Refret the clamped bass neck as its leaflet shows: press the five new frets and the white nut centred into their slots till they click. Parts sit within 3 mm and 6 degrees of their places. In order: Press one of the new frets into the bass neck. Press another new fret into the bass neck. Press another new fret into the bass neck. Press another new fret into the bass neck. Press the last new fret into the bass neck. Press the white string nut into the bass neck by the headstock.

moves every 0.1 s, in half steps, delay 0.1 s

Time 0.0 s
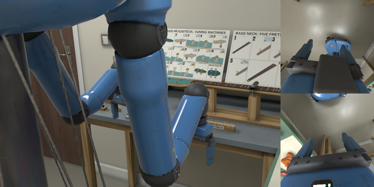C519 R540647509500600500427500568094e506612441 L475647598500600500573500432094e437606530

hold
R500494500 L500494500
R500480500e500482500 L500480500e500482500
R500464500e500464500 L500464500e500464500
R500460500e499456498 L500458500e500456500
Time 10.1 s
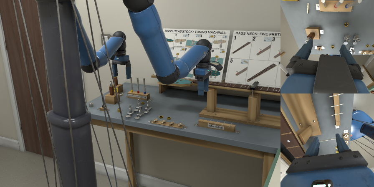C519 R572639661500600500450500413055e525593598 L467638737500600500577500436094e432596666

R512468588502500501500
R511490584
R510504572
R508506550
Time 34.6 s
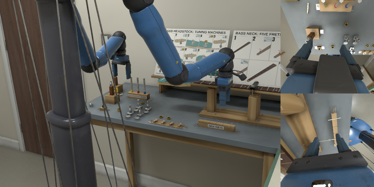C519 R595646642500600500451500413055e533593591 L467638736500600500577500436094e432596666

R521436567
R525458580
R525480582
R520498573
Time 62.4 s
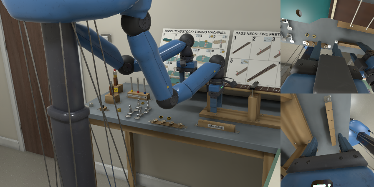C519 R585656641500600500450500413068e522622597 L554635672500600500587500450040e478599658

done
